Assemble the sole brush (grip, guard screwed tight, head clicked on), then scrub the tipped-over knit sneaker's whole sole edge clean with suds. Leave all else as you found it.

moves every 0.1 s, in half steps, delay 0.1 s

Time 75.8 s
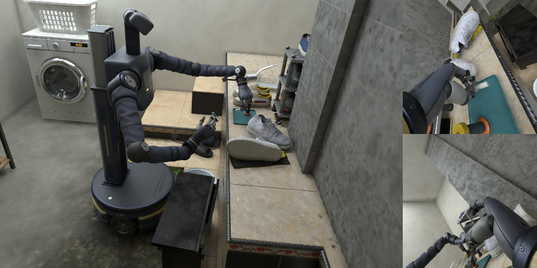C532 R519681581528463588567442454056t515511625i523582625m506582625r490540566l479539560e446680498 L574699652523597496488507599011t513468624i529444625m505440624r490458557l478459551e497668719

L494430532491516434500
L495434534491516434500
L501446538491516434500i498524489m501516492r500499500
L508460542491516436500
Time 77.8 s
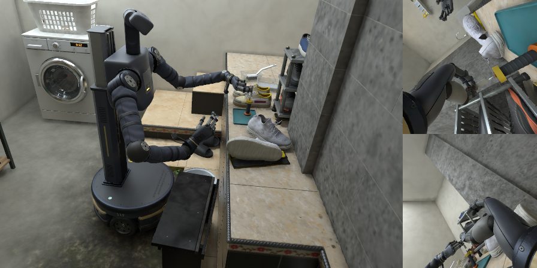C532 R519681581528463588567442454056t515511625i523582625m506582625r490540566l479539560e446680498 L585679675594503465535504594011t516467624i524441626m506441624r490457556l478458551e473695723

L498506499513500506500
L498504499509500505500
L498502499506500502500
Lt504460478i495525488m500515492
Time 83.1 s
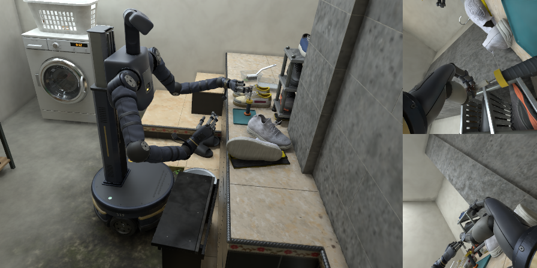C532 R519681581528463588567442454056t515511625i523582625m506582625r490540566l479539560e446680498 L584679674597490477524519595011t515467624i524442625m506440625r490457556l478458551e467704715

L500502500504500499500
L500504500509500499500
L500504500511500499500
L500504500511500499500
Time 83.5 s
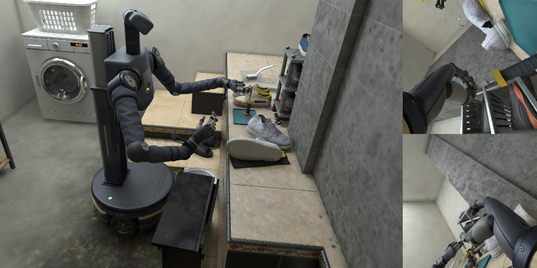C532 R519681581528463588567442454056t515511625i523582625m506582625r490540566l479539560e446680498 L584680674597490477525516596011t515467624i524442625m506440625r490457556l478458551e467703716

hold
hold
hold
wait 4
L497500501503500499500
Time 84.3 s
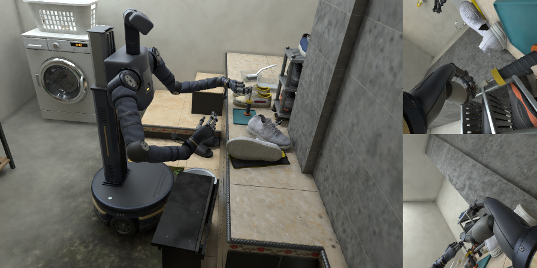C532 R519681581528463588567442454056t515511625i523582625m506582625r490540566l479539560e446680498 L584680674597491476525511596011t515467624i524442625m506440625r490457556l478458551e467702717

L497500501505500497500
hold
L500502500
L500504500
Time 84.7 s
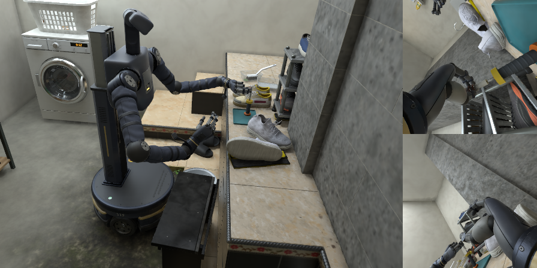C532 R519681581528463588567442454056t515511625i523582625m506582625r490540566l479539560e446680498 L583680674597490476525509596011t515467624i524442625m506440625r490457556l478458551e467702718

L500506500
L500506500
L500506500
L500506500
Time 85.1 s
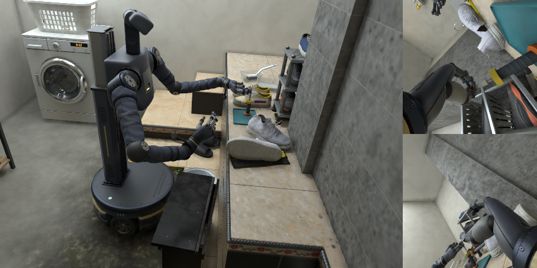C532 R519681581528463588567442454056t515511625i523582625m506582625r490540566l479539560e446680498 L583681674597490476525509596011t515467624i524442625m506440625r490457556l478458551e467703717

L500508500
L500506500
L500504500
L500504500
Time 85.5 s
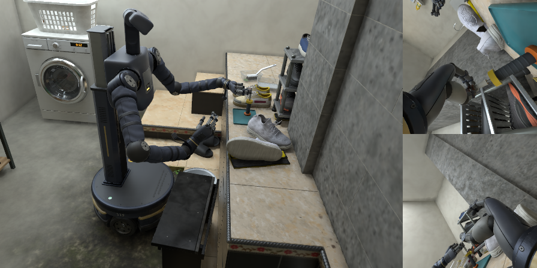C532 R519680581528463588567442454056t515511625i523582625m506582625r490540566l479539560e446680498 L583683674597490476525509596011t515467624i524442625m506440625r490457556l478458551e467703717

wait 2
L500506500t505475490i498514494m500509496
L500508500t505472488i497515493m500510495
L500512500502500501500t506471488i497516494
L502516501503500503500m499510496
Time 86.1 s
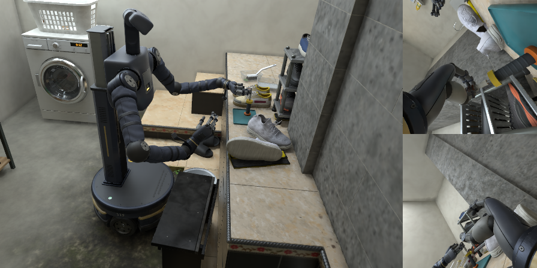C532 R519680581528463588567442454056t515511625i523582625m506582625r490540566l479539560e446680498 L583683674597490476525509596011t514467624i524442625m507440624r490457556l478458551e467703716

L502520501
L502520501503500503500
L503524499505500506500e497496510
L502528501504500508500
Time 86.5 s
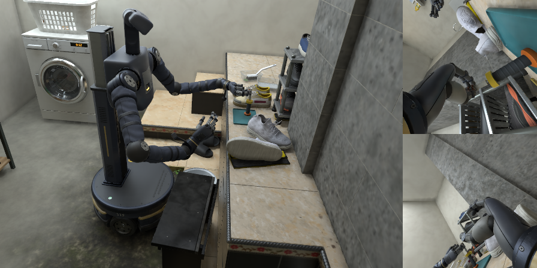C532 R519680581528463588567442454056t515511625i523582625m506582625r490540566l479539560e446680498 L583685674597491476525508597010t514466624i524442626m506439625r490457556l478458551e466703716

L502532501504500508500
L502532501
Lt512472488i497513495m499516493
L501520498503500505500
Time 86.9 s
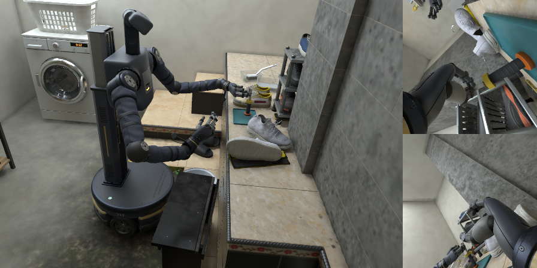C532 R519680581528463588567442454056t515511625i523582625m506582625r490540566l479539560e446680498 L583687675597494476524507597007t510464623i523446625m507438626r490457556l478458551e466703718

hold
L503518499t514471487
hold
Lt515471487m499516492
Lt516467484i498515493m499519491
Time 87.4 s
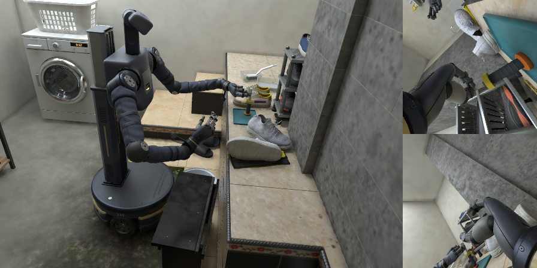C532 R519680581528463588567442454056t515511625i523582625m506582625r490540566l479539560e446680498 L583687675597495476524506597007t509464623i522446625m507439626r490457556l478458551e466702718

Lt517461478i498518490m498522488
Lt517460477i498519490
L502520501t518459477m496522488
L502522501t518460477
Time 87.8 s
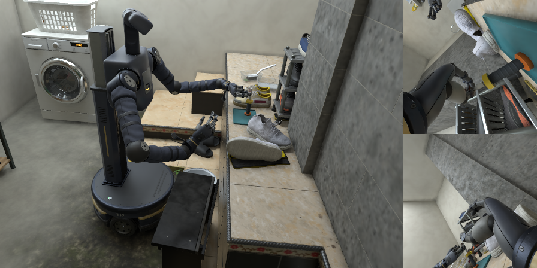C532 R519680581528463588567442454056t515511625i523582625m506582625r490540566l479539560e446680498 L583687675597495476524506597006t510464623i522446625m508439626r490457556l478458551e466702718

L504524499
L504526499
L503524499t517460477i498517492
L502526501
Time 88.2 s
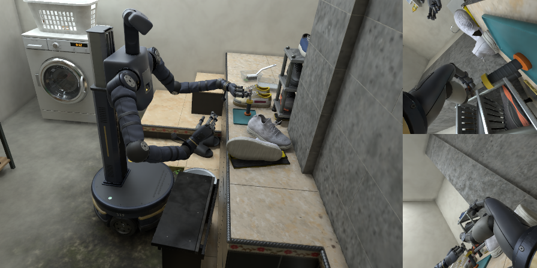C532 R519680581528463588567442454056t515511625i523582625m506582625r490540566l479539560e446680498 L583688675597494476524506597006t511464623i522447624m504439626r490457556l478458551e466703718

Lt510461479i498518491m501521488
L501524498
hold
L504520499
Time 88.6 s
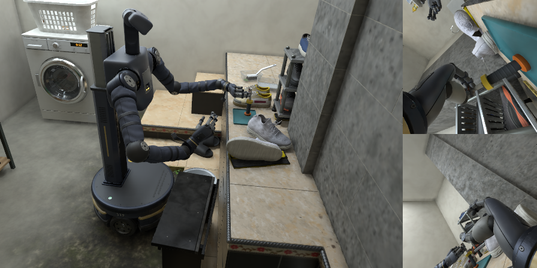C532 R519680581528463588567442454056t515511625i523582625m506582625r490540566l479539560e446680498 L583689675597495476524506597005t508464623i522448624m501439626r490457556l478458551e466703718

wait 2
L503510499500500500500t510470487i498514494m504518491
L502502501t503489497i499505498m502506498
L502502501t500501500i499499500m499499500
L502504501500500500500t499502500i499498500m498498500
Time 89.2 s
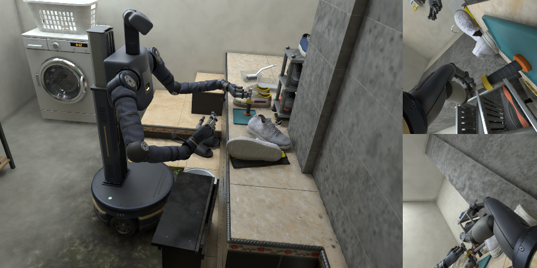C532 R519680581528463588567442454056t515511625i523582625m506582625r490540566l479539560e446680498 L583688674597495476524507597006t509464623i524448625m504438627r490457556l478458551e466703718

L500502500t500503499i500496500m499497499
L500500500t500503499i500495500m498496499
L502492501502500501500t504510500i501485500m500491499r500502503l500502503
L502486501504500501500t505508502i501487501m503494500r500501503l500501503
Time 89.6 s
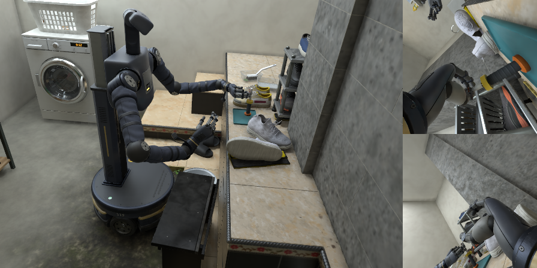C532 R519680581528463588567442454056t515511625i523582625m506582625r490540566l479539560e446680498 L583689675597495476524507597013t508468623i523444624m501435626r490457556l478458551e466703717

L502478501508500502500t505506502m503498500r500502506l501502506
L503474499509500505500t503502501m503502500r500501504l501501503
L502476501507500504500t502500500m502502499l501502503
L500484500506500502500r500500502l501501503
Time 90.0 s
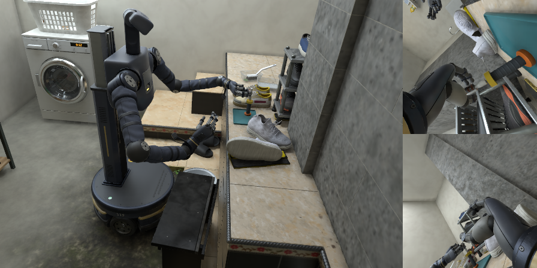C532 R519680581528463588567442454056t515511625i523582625m506582625r490540566l479539560e446680498 L584685675597498476524502597030t513476625i524431625m504430626r490459562l478460556e467700721

L500492500t501500500m501500500r500500502
Lr500500502
Lr500500502l500500501
hold
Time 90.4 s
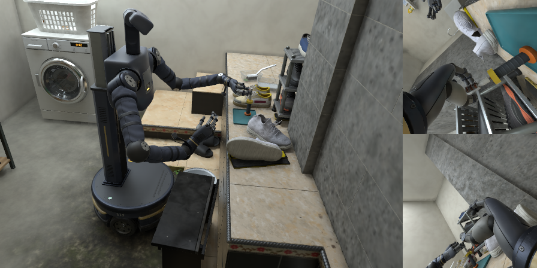C532 R519680581528463588567442454056t515511625i523582625m506582625r490540566l479539560e446680498 L584683675597499476524500597030t515476624i524431625m506431626r490459565l479461559e468698723

hold
L501500498499496502500r500501501e497496510
L503500499499490502500
L503500499500484500500
L504500495500480500500
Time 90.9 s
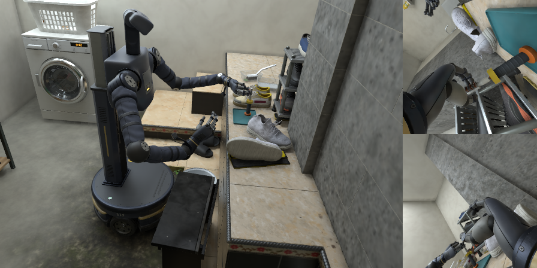C532 R519681581528463588567442454056t515511625i523582625m506582625r490540566l479539560e446680498 L584683675598500481519501598030t515476624i524431625m506431626r490460566l479461559e468697724

L504500495502478501500
L504500495502478501500
L503500497500482500500
L503498497499488497500
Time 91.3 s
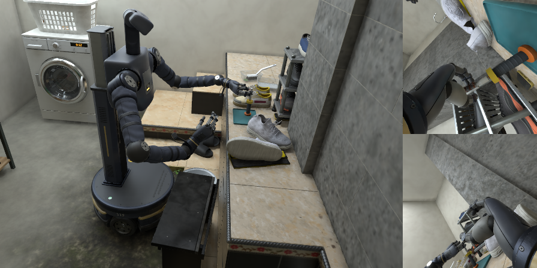C532 R519680581528463588567442454056t515511625i523582625m506582625r490540566l479539560e446680498 L585683674600501497503500600030t515476624i524431625m506431626r490460566l479461559e466696727

Le500492506
L500500500500498500500
hold
Lt500496500i500504500m500505500
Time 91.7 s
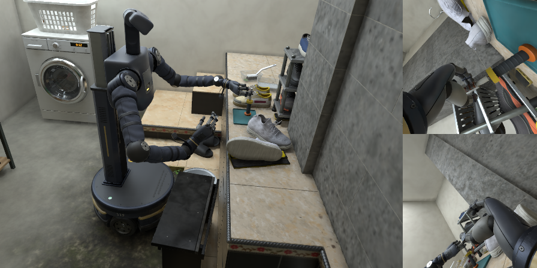C532 R519680581528463588567442454056t515511625i523582625m506582625r490540566l479539560e446680498 L586683674600500501499500600030t515476624i524431625m506431626r490460566l479461559e466694729

Lt500495500
Lt500495500i500505500m500506500
Lt500495500i500505500m501506500
Lt500496500i500505500m501506500
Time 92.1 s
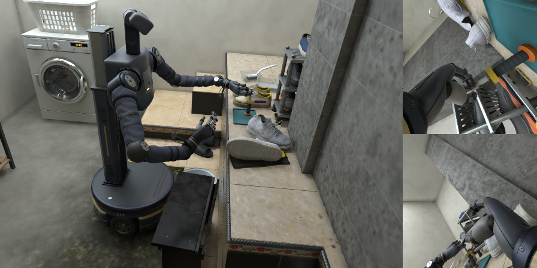C532 R519681581528463588567442454056t515511625i523582625m506582625r490540566l479539560e446680498 L586683674600500501499500600020t515471624i524436625m506436626r490460566l479461559e466694729

Lt500496500i500505500m500506500
Lt500501500i500505500m500501499
Lt501491498i499503499m499505498r500500499
Lt502482494i499506497m499508496r500500497l500499498
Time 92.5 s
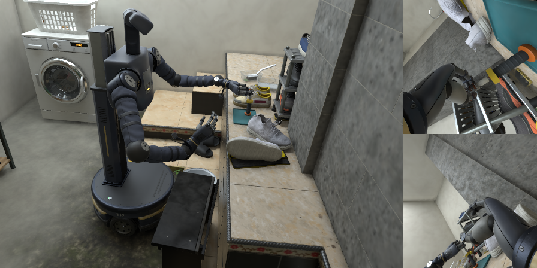C532 R519681581528463588567442454056t515511625i523582625m506582625r490540566l479539560e446680498 L586683674600500501499500600016t515471625i524440626m506440626r490460566l479461559e466694729

Lt503474491i498509496m499511495l501500497
Lt502476491r500500497l501499497
Li498511496m500512494r500500497l501499497
L500502500r500500497
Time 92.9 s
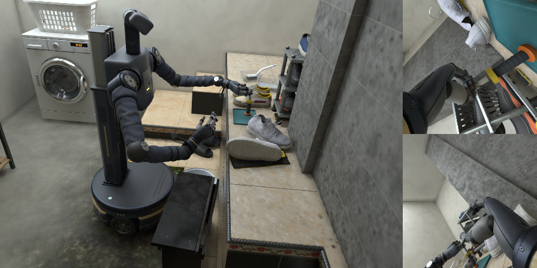C532 R519681581528463588567442454056t515511625i523582625m506582625r490540566l479539560e446680498 L586683674600500501499500600012t515468624i523440625m506440626r490460563l479461556e466694729

Lr500500497l500500498
L500504500m499512495r500500497l500500498
L500506500
L500506500r500499498l500499498
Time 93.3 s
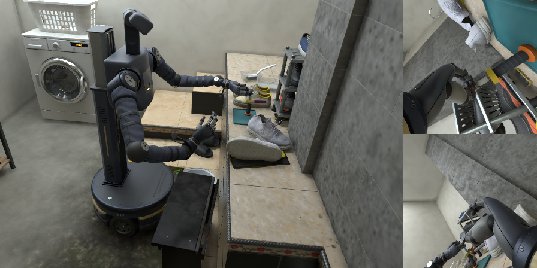C532 R519680581528463588567442454056t515511625i523582625m506582625r490540566l479539560e446680498 L586683674600500501499500600012t515468624i523440625m507440626r490460559l479460553e466694729

hold
hold
L500506500r499499499l500499499
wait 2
L502506501t505467485i498516494m498517491r500498499
L502508501t506461479i497520491m498521488
L500512500t506460479i497521491m499522488
